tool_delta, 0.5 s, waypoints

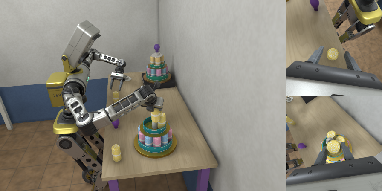R 36 630 995, 20 77 61, 95 0 -31, 44. L -255 778 1539, -26 77 -59, -92 0 40, 68. Base. Camera 1707, -2 48 87, 100 5 0

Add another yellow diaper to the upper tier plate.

R462500546500500500497 B500500500
